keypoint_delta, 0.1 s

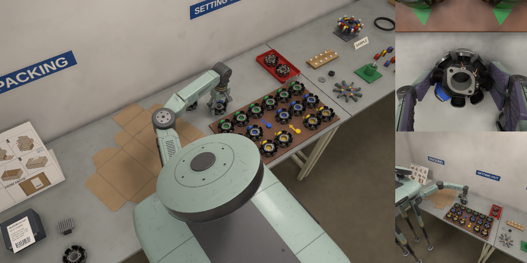R 105 1204 1003, 0 100 0, -84 0 -54, 82. Base. Camera 1225, 0 82 58, 100 0 0

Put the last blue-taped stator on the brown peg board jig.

R500500500490500493510500506 B500500500
